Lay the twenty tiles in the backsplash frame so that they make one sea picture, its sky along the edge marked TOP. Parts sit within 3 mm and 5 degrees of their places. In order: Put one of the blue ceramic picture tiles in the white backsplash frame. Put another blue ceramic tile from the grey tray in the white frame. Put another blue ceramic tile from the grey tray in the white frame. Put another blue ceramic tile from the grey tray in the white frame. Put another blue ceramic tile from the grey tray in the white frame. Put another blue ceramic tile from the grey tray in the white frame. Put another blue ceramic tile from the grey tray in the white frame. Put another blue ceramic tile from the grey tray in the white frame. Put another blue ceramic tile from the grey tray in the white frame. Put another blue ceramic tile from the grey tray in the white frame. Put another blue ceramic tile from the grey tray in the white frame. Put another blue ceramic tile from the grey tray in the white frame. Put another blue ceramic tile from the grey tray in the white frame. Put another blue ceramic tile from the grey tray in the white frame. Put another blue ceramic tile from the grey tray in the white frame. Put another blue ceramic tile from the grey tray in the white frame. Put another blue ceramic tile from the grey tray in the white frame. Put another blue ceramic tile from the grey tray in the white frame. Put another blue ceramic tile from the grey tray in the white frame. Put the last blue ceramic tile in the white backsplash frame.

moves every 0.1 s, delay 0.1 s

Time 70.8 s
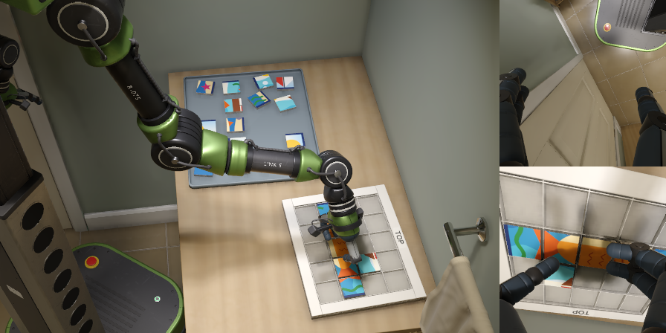C552 R547848465500600499454501589051t500465631i512533633m488533632e457768480 L345835553510598519454521414126t500575645i512426647m488426647e309752485

R466499593501465500500
R466499593501465500500
R467499593501464500500
R467500594501464500500
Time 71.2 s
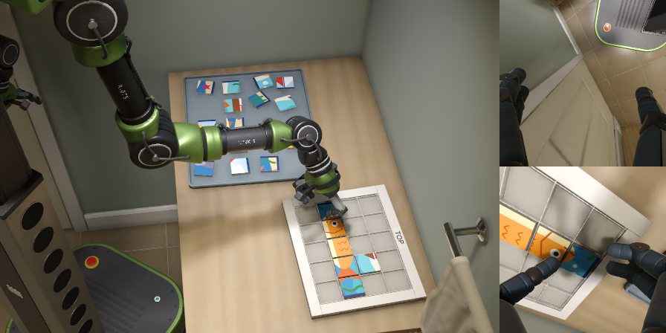C552 R537848493500600499425500566051t500465631i512534633m488533632e444771483 L345835553510598519454521414126t500575645i512426647m488426647e309752485

R467500594501464500500
R467500594501464500500
R467500594501464500500
R467500594501464501500
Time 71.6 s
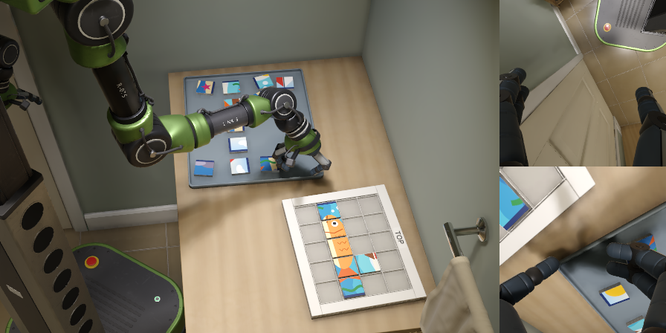C552 R528847522500600499405501533051t500465631i512534633m488533632e439771485 L345835553510598519454521414126t500575645i512426647m488426647e309752485

R467500594501465501500
R467500595501465501500
R467501595501465500500
R467503594501464500500
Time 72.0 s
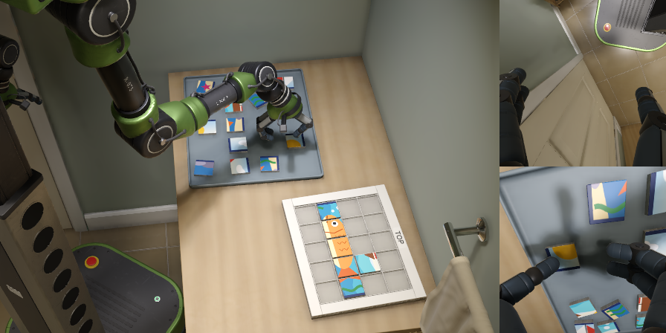C552 R518848551500600499400500495051t500465631i512534633m488533632e442771491 L345835553510598519454521414126t500575645i512426647m488426647e309752485

R468507591501465500500
R470511585501468501500
R475514570501474501500
R481515553502480501500
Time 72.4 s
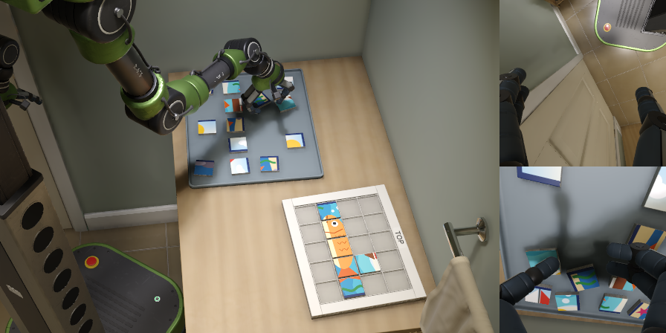C552 R509850579501600499409500459051t500465631i512534633m488533632e447767504 L345835553510598519454521414126t500575645i512426647m488426647e309752485

R488512533
R493508517501493500500
R497504507
hold
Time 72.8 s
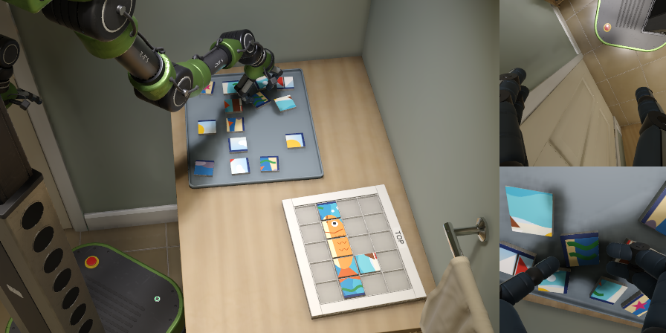C552 R504854593500600500417500444051t500465631i512534633m488533632e450763514 L345835553510598518454521414126t500575645i512426647m488426647e309752485

hold
hold
hold
hold
hold
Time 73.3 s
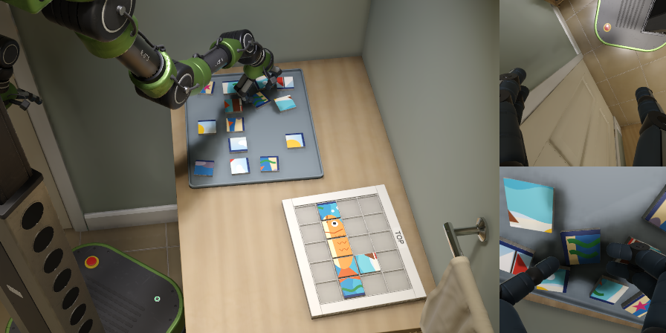C552 R504854594500600500418500443051t500465631i512534633m488533632e451762515 L345835553510598518454521414126t500575645i512426647m488426647e309752485

R500499498
hold
hold
hold
hold
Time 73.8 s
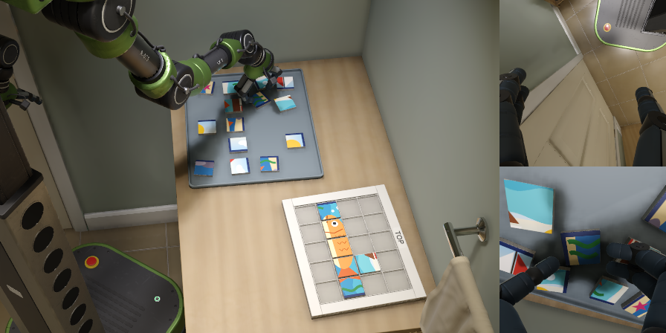C552 R504854593500600500418500443051t500465631i512534633m488533632e451763515 L345835553510598518454521414126t500575645i512426647m488426647e309752485

R499506499501501500500
R499513499
R499516498
R499515499
R499511499
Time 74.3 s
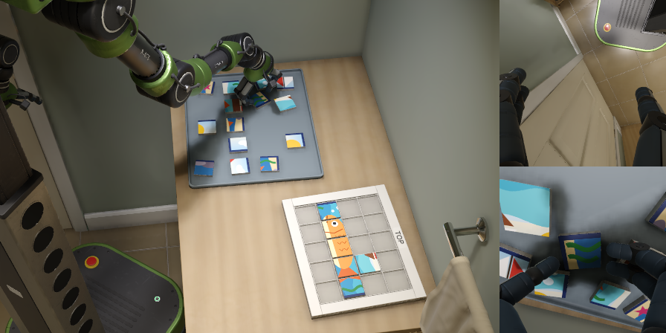C552 R504857593500600500417500444051t500465631i512534633m488533632e451762516 L345835553510598518454521414126t500575645i512426647m488426647e309752485

R499508499
hold
hold
hold
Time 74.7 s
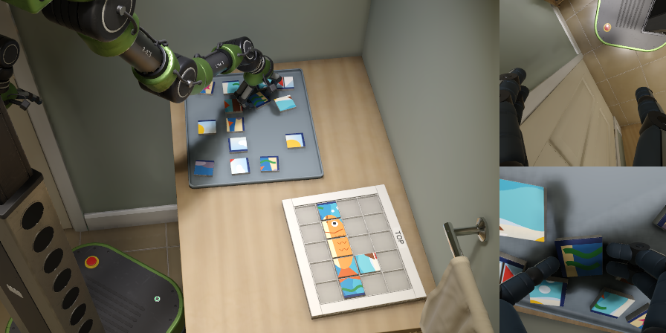C552 R504861593500600501417500444051t500465631i512534633m488533632e452761518 L345835553510598518454521414126t500575645i512426647m488426647e309752485

Rt500504498i500496498m500496498
Rt500512498i500488498m500488498
hold
Rt500499500i500501500m500501500
Rt500498499i500502499m500502499
